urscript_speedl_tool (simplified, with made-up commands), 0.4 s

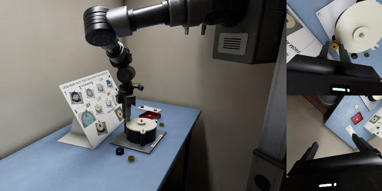R 289 -9 1198, 0 100 0, -88 0 -48, 110. L -72 385 904, 0 100 0, 45 0 -89, 32. Base. Camera 479, 1 29 96, 100 -2 0

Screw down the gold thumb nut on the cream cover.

right: speedl(in_tool([0.000, 0.000, 0.000, 0.00, 0.00, 0.00]), a=5)
right: rq_move(0)
left: speedl(in_tool([0.000, 0.002, -0.002, 0.00, -0.01, -2.07]), a=5)
left: rq_move(180)
set_base([0.000, 0.000, 0.000])
